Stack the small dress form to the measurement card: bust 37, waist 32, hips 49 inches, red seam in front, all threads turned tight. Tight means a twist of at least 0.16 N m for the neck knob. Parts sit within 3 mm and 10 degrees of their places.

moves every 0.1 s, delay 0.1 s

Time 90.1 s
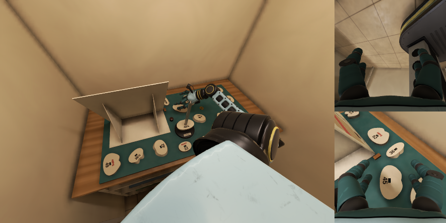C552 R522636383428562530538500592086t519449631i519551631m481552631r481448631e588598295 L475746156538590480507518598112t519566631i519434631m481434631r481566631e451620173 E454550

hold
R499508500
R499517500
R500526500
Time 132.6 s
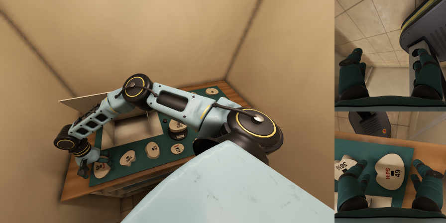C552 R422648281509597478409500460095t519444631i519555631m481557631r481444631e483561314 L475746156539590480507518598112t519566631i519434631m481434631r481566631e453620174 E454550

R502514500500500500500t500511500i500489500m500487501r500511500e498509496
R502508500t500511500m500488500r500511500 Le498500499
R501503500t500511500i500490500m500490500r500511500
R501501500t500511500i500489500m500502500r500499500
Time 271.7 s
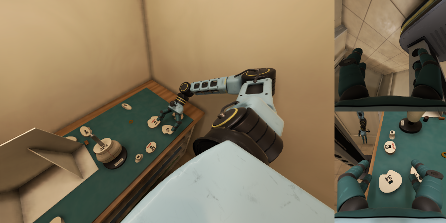C552 R501636336450561438423500563088t519448631i519552631m481552631r481448631e580562330 L475745155538590480507519598112t519566631i519434631m481434631r481566631e451620173 E454550

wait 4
R499499499
hold
hold
hold
R499508499501499500500
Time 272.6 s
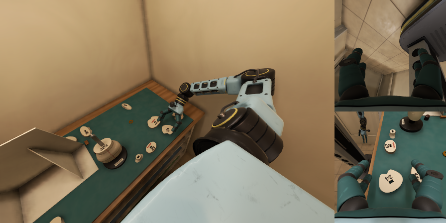C552 R501636336450561439423501563088t519448631i519552631m481552631r481448631e580563330 L475745156538590480507519598112t519566631i519434631m481434631r481566631e451620173 E454550

R499518499
R499527499
R499530499
R499528499
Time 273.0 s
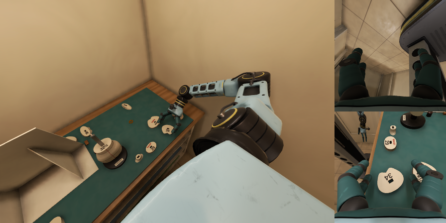C552 R500642336451562438422500563088t519448631i519552631m481552631r481448631e579566331 L475745156538590480507518598112t519566631i519434631m481434631r481566631e451620173 E454550

R499523499t500507500i500495500m500494500r500506500
R500515499t500513500i500489500m500488500r500512500
R500508499t500513500i500489500m500488500r500512500
Rt500512500i500489500m500488500r500512500
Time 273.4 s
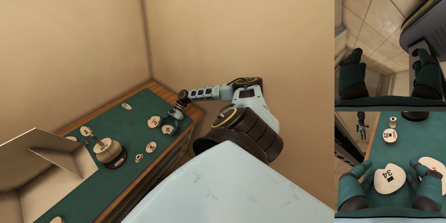C552 R500649336451562438422500562072t519457631i519545632m481545631r481455631e576571331 L475745155538590480507519598112t519566631i519434631m481434631r481566631e451620173 E454550

R500501499t500512500i500489500m500501500r500499500
Rt500512500i500489500m500501500r500499500
Rt500505500i500488500
Rt500505500i500495500
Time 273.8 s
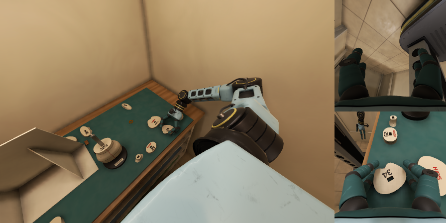C552 R500650336451562439422500563043t519472631i519531632m481544631r481456631e576572331 L475746156538590480507518598112t519566631i519434631m481434631r481566631e451620173 E454550

Ri500494499
R500498499m500496500r500505500
R500496499t500504499i500492498m500491500r500510500
R500492499m500490500
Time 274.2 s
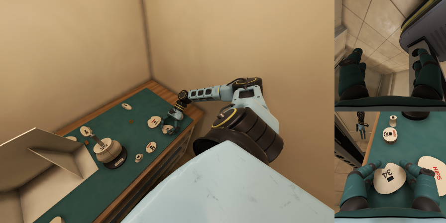C552 R500649336451562439422500563035t519475631i519526631m481543631r481457631e576572331 L475745156538590480507518598112t519566631i519434631m481434631r481566631e451620173 E454550

R499488499t500505499i500493499m500489500r500511500
R500486499
R500486499500500501500
R500490499
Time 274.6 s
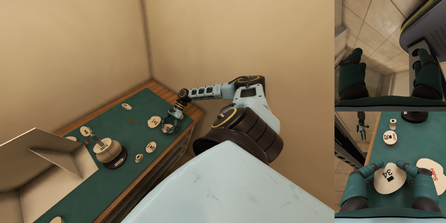C552 R500646336451562439422500563023t519480630i519519630m481542631r481458631e577570331 L475745156538590480507519598112t519566631i519434631m481434631r481566631e451620173 E454550

hold
hold
hold
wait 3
R497488497500497500500
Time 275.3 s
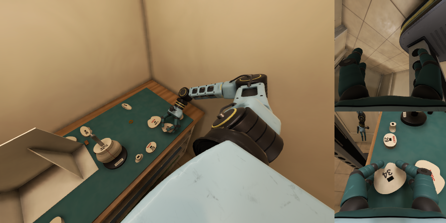C552 R500644336450561439422500563022t519480630i519518630m481542631r481458631e578568331 L475745156538590480507519598112t519566631i519434631m481434631r481566631e451620173 E454550

R492475495500494500500
R485459491500490500500
R478450486500488500500
R471444482500487500500
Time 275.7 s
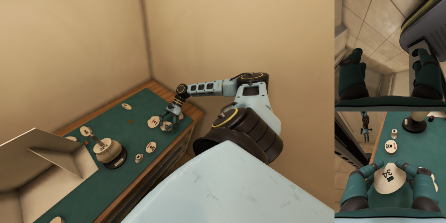C552 R497634334456561435417499556022t519480630i519518630m481543631r481458631e577566331 L475745155538590480507519598112t519566631i519434631m481434631r481566631e451620173 E454550

R467443480500486500500
R463443478500486500500e480507511
R462444477500485500500
R459446475500485500500
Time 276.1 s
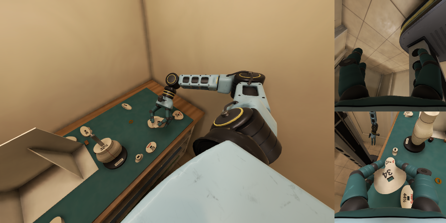C552 R486616327467562429409500542022t519480630i519518630m481543631r481458631e572568334 L475746156538590480507519598112t519566631i519434631m481434631r481566631e451620173 E454550

R457448474500485500500
R455450473500485500500
R454452472500485500500
R452455470499484500500
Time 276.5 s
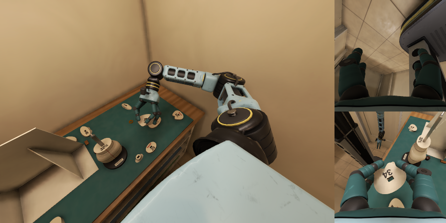C552 R472600319480562424403500526022t519480630i519518630m481543631r481458631e556573339 L475746155538590480507519598112t519566631i519434631m481434631r481566631e451620173 E454550

R450458469499483500500
R447461468499483501500
R446465466500482501500e418490498
R444471465500481501500
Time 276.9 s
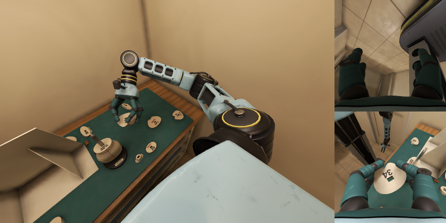C552 R458588311493561421400500510022t519480630i519518630m481543631r481458631e538575341 L475746155539590480507519598112t519566631i519434631m481434631r481566631e452620173 E454550

R443477464500480501500
R445487466500479501500e418478473
R450496469500480501500e427474469
R463503476501483501500e445477471
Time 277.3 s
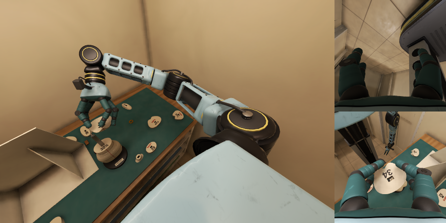C552 R439581299513561422401500483022t519480630i519518630m481543631r481458631e505567334 L475746156539590480507518598112t519566631i519434631m481434631r481566631e452620173 E454550

R477508484501487501500
hold
hold
hold
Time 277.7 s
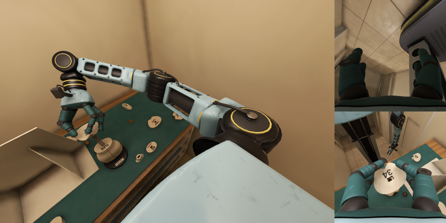C552 R433583295522562424404500472022t519480630i519518630m481543631r481458631e496564328 L475746156539590480507518598112t519566631i519434631m481434631r481566631e452620174 E454550

R501501500500500500500
hold
hold
hold
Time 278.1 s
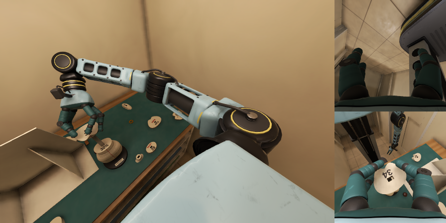C552 R433584295522562424404500472022t519480630i519518630m481543631r481458631e495564327 L475746155539590480507518598112t519566631i519434631m481434631r481566631e452620173 E454550

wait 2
R503500499
R505500498e504498504
R505501498e505496505
R504501499e503495504
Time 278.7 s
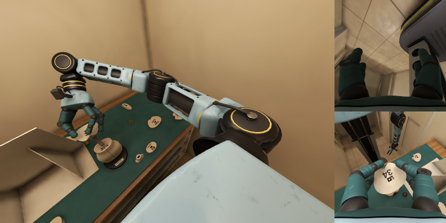C552 R433584294522562424404500472022t519480630i519518630m481543631r481458631e496564328 L475746156539590480507518598112t519566631i519434631m481434631r481566631e452620174 E454550

R503502500
R501502500
R501505500
R501508500
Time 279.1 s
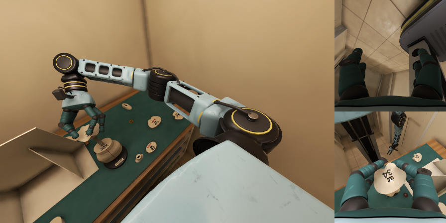C552 R434585294522562424404500472022t519480630i519518630m481543631r481458631e497563329 L475745156539590480507518598112t519566631i519434631m481434631r481566631e452620173 E454550

R502511499
R502512499
R502512499
R501512500
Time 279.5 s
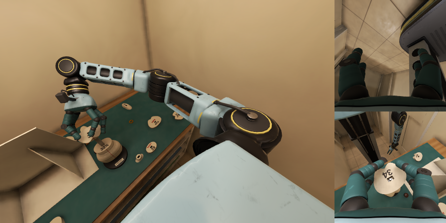C552 R434588294522562424404500472022t519480630i519518630m481543631r481458631e497565329 L475745156539590480507518598112t519566631i519434631m481434631r481566631e452620173 E454550

R501515500
R501520500
R501528500
R501535500
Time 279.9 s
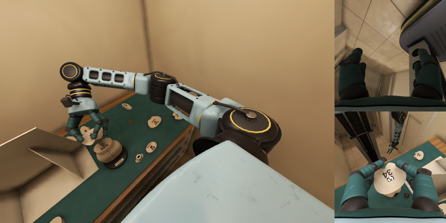C552 R434594294522562424404500472022t519480630i519518630m481543631r481458631e497568328 L475745156539590480507518598112t519566631i519434631m481434631r481566631e452620173 E454550

R501538499
R502537499
R502530499e499509497
R502522500t500499500i500501500
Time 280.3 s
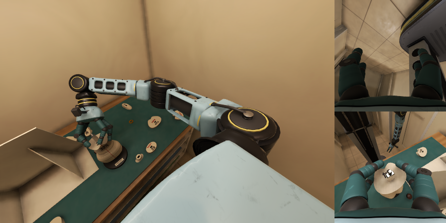C552 R433605294522561424404500472022t519480630i519518630m481543631r481458631e498572327 L475745156539590480507518598112t519566631i519434631m481434631r481566631e452620173 E454550

Rt500492501i500508501m500494500r500505500
R501505500t500478502i500523502m500503500r500496500
Rt500471501i500531502m500509500r500491500
Rt500476500i500526501m500510500r500490500
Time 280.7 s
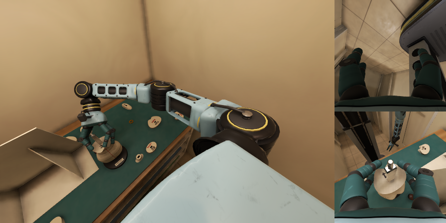C552 R434610294522561424404500472039t519471631i519526631m481543631r481457631e498573327 L475746156539590480507518598112t519566631i519434631m481434631r481566631e452620173 E454550

Rt500487499i500516499
Rr500497500
Rm500501500
hold
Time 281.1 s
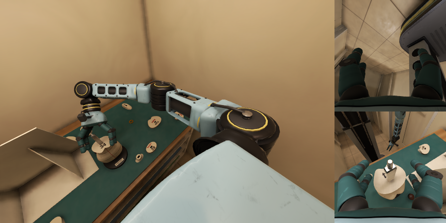C552 R433610294522562424404500472088t519448631i519552631m481553631r481448631e497573327 L475746156539590480507518598112t519566631i519434631m481434631r481566631e452620173 E454550

hold
hold
R503499500
hold
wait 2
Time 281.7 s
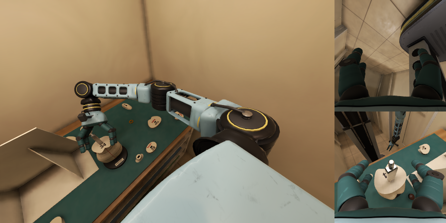C552 R434610294522562424404500472089t519447631i519552631m481553631r481448631e498573327 L475746156539590480507518598112t519566631i519434631m481434631r481566631e452620173 E454550

hold
R498492509t500499500i500501500m500501500r500499500
R496483520500499500500
R493473533500498500500
R494470540501495501500e472465484
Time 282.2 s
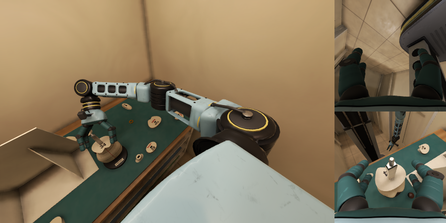C552 R433608297522562424404500472090t519447631i519553631m481553631r481447631e497572326 L475746156539590480507518598112t519566631i519434631m481434631r481566631e452620173 E454550

R508477542503489501500e478458489
R525487543505483502500e490455498
R542498543506479503500e509464512 Le499500499
R553505544505479503500e523475522
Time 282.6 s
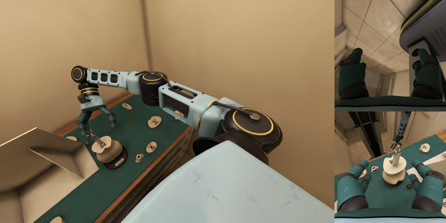C552 R434601309529563428407500462090t519447631i519553631m481553631r481447631e491560323 L475746156539590480507518598112t519566631i519434631m481434631r481566631e452620173 E454550

R559511542505479503500
R561515539504479502500
R561517537504479503500
R561518535504479503500e541494524
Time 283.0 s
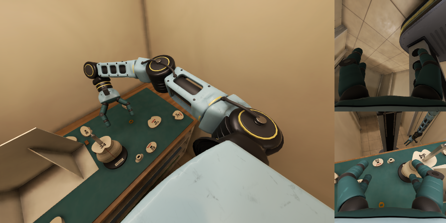C552 R451603324542568440418499442090t519447631i519553631m481553631r481447631e500553332 L475746155539590480507518598112t519566631i519434631m481434631r481566631e452620173 E454550

R561519535504480503500e542493521
R561520534504480503500
R561521534504481503500
R561521534504480504500
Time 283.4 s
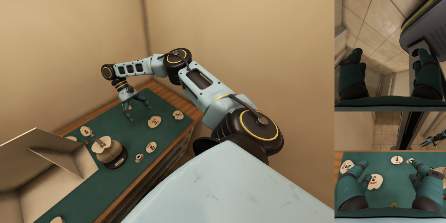C552 R470610336551572453433499426090t519447631i519553631m481553631r481447631e513551339 L475746155539590480507518598112t519566631i519434631m481434631r481566631e452620173 E454550

R560522534504480504500
R560523534504480504500e545498508
R560524533503480504500e544499506
R559525533503480504500e545500503
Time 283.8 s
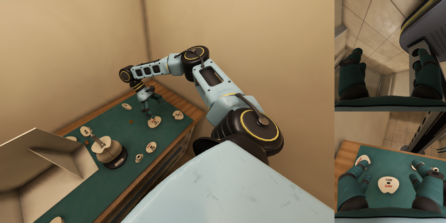C552 R492618349557576469453499412090t519447631i519553631m481553631r481447631e531551344 L475746155539590480507518598112t519566631i519434631m481434631r481566631e452620173 E454550

R559526533503480505500e545502501
R557528532503479505500
R554531529502479505500
R547532526502480505500
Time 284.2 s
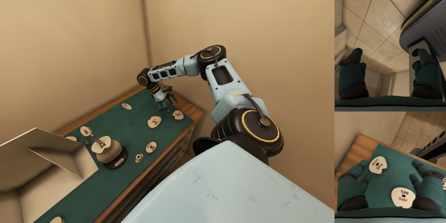C552 R508625358558579481470499405090t519447631i519553631m481553631r481447631e542551344 L475745155538590480507518598112t519566631i519434631m481434631r481566631e451620173 E454550

R535530519502482504500
R523525513502486504500
R511516506501491503500
hold
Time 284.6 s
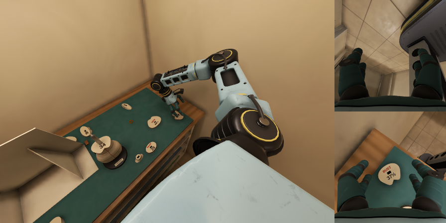C552 R521636367556583495491499400090t519447631i519553631m481553631r481447631e552554343 L475745155538590480507519598112t519566631i519434631m481434631r481566631e451620173 E454550

hold
R500500499501499500500
hold
hold
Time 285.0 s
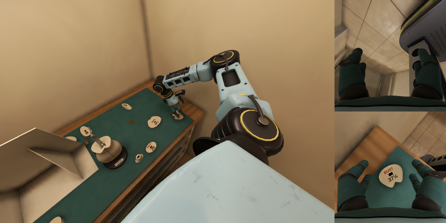C552 R522638367555583496494499400090t519447631i519553631m481553631r481447631e553554343 L475745155538590480507519598112t519566631i519434631m481434631r481566631e451620173 E454550

hold
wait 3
R499499498
hold
hold
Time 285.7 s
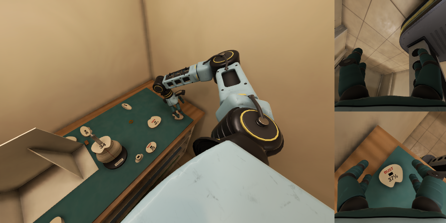C552 R522638367556583497494500400090t519447631i519553631m481553631r481447631e553554343 L475745155538590480507519598112t519566631i519434631m481434631r481566631e451620173 E454550

hold
hold
R501508499
R501516498500501500500
R501525498
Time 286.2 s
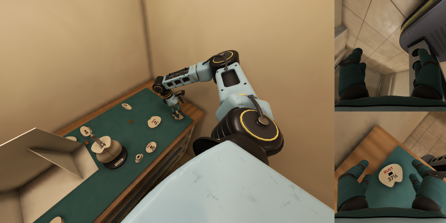C552 R522640367556583497494500400090t519447631i519553631m481553631r481447631e552555343 L475745156538590480507518598112t519566631i519434631m481434631r481566631e451620173 E454550

R501528498
R501526498
R501521498t500506500i500494500m500495500r500505500
R501513499t500512500i500488500m500489500r500511500
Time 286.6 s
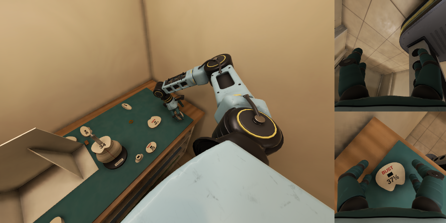C552 R522648366556583496493500400088t519448631i519552631m481553631r481448631e549559344 L475745155538590480507519598112t519566631i519434631m481434631r481566631e451620173 E454550

R500507499t500512500i500488500m500489500r500511500
R500503499t500512500i500488500m500489500r500511500
Rt500512500i500488500m500501500r500499500
Rt500512500i500488500
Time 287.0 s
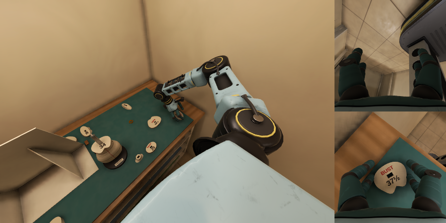C552 R522650367556583496493500400058t519464631i519538631m481545631r481455631e548560344 L475745156538590480507518598112t519566631i519434631m481434631r481566631e451620173 E454550

Rt500507500i500492500m500499500r500501500
Rt500500499i500498500m500493500r500507500
Rt500499499i500497499m500490500r500510500
R500498499t500500499m500490500
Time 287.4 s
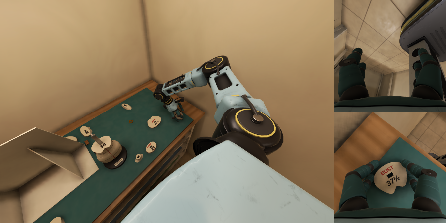C552 R522650366556583496493500400045t519469631i519531631m481545631r481455631e548560344 L475745156538590480507518598112t519566631i519434631m481434631r481566631e451620173 E454550

R500496499t500505500i500494499m500487500r500513500
R500492499m500487499r500513499
R501488499t500503500
R501485499
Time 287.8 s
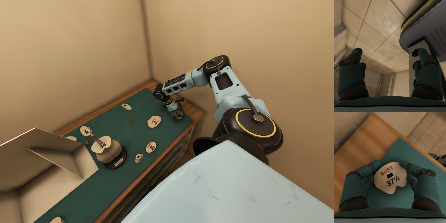C552 R522648366556583496493500400036t519473630i519526630m481544631r481456631e549559343 L475745155539590480507519598112t519566631i519434631m481434631r481566631e451620173 E454550

R501486499
R500490499
R500494499
hold
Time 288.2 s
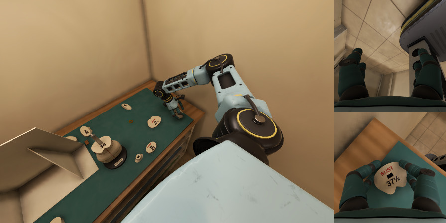C552 R522645366555583496493500400035t519474630i519525630m481544631r481456631e550558343 L475745155538590480507519598112t519566631i519434631m481434631r481566631e451620173 E454550

hold
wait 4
R498491497500495500500
R495482495500491500500
R487469490500485500500
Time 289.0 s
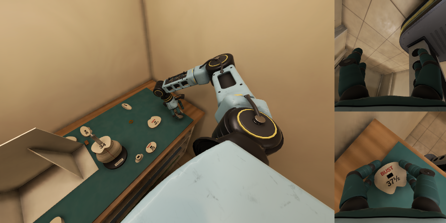C552 R522644366556583497494500400035t519474630i519525630m481544631r481456631e551557343 L475745155538590480507519598112t519566631i519434631m481434631r481566631e451620173 E454550

R480459484500481500500
R472452478500478500500
R467449473500476499500
R463448470500476499500
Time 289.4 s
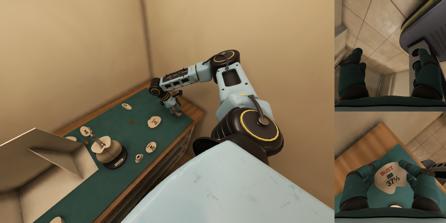C552 R515631362555583509517500401035t519474630i519525630m481544631r481456631e553552343 L475745155538590480507519598112t519566631i519434631m481434631r481566631e451620173 E454550

R461450468500475499500
R458451467500476500500
R457453466500476500500e470478501
R456455464500476500500e464470499
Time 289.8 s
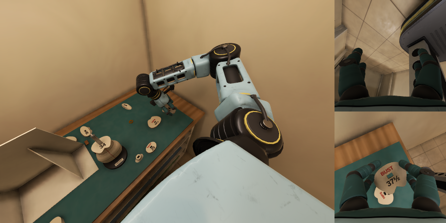C552 R504617353551583522540500408035t519474630i519525630m481544631r481456631e549548344 L475745156538590480507519598112t519566631i519434631m481434631r481566631e451620173 E454550

R455458463500475499500e459463495
R454460462500475499500e456459491
R453462462500475499500e454456485
R453464462499476500500e456461482
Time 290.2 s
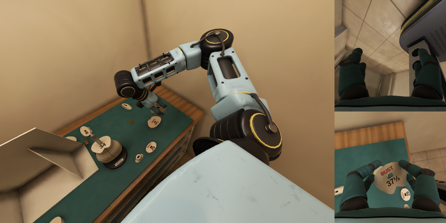C552 R489603342543583536563500423035t519474630i519525630m481544631r481456631e537538343 L475745156539590480507519598112t519566631i519434631m481434631r481566631e451620173 E454550

R453467461499476500500e457462478
R452469461499476500500e459466475
R452472462499475500500e460472475
R452475462500475500500e462480476
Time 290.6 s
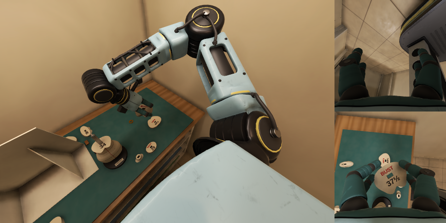C552 R474592331533583546582500442035t519474630i519525630m481544631r481456631e523525336 L475745156539590480507518598112t519566631i519434631m481434631r481566631e451620173 E454550

R453479462500475501500e465486477
R453482463500475501500e466491477
R454485463499475501500e468494477
R455488464499474500500e470496478
